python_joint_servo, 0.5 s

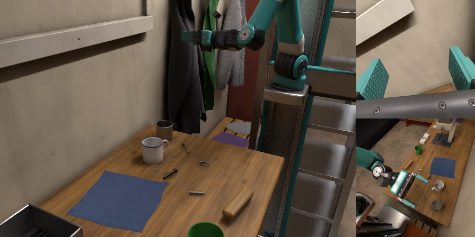R joints 27 16 139 76 -19 -101, 424 -476 446, -6 -100 -7, -95 8 -29, 90. Torso joints 826. Camera 1586 52 671, -81 -41 -42, -45 89 2
arm.servo_j([0.475, 0.274, 2.429, 1.322, -0.336, -1.767])
arm.gripper.move(0.090)
torso.move(0.826)

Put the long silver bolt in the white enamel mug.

arm.servo_j([0.392, 0.459, 2.337, 1.224, -0.081, -1.659])
arm.gripper.move(0.044)
